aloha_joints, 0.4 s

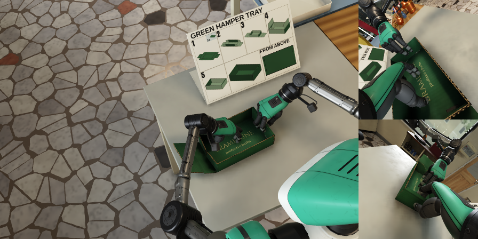R joints 63 33 -53 71 101 -74 -71, 560 -96 41, 0 18 -98, -5 98 18, 3, tips 16 44 122, 27 61 125, 6 62 124, -10 43 57, -22 41 51. L joints 62 25 -52 73 80 -75 -55, 565 60 23, 1 3 -100, -5 100 3, 68, tips 15 -5 125, 23 -88 126, 6 -88 125, -10 -40 66, -22 -39 59. Torso joints 202. Base. Camera -138 341 1327, 55 -10 -83, -35 -93 -12
[1.086, 0.435, -0.899, 1.275, 1.390, -1.311, -0.962, 0.71, 0.015, -0.005, 0.125, 0.023, -0.088, 0.126, 0.006, -0.088, 0.125, -0.010, -0.040, 0.066, -0.022, -0.039, 0.059, 1.106, 0.579, -0.931, 1.241, 1.765, -1.288, -1.247, 0.03, 0.016, 0.044, 0.122, 0.027, 0.061, 0.125, 0.006, 0.062, 0.124, -0.010, 0.043, 0.057, -0.022, 0.041, 0.051, 0.202, 0.000, 0.000, 0.000]

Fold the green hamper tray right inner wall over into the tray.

[1.068, 0.420, -0.905, 1.239, 1.380, -1.285, -0.993, 0.77, 0.015, -0.003, 0.124, 0.024, -0.093, 0.125, 0.006, -0.091, 0.125, -0.010, -0.040, 0.066, -0.021, -0.039, 0.059, 1.109, 0.574, -0.931, 1.229, 1.767, -1.292, -1.252, 0.00, 0.021, 0.076, 0.103, 0.021, 0.041, 0.116, 0.005, 0.046, 0.116, -0.010, 0.043, 0.057, -0.022, 0.041, 0.051, 0.202, 0.000, 0.000, 0.000]
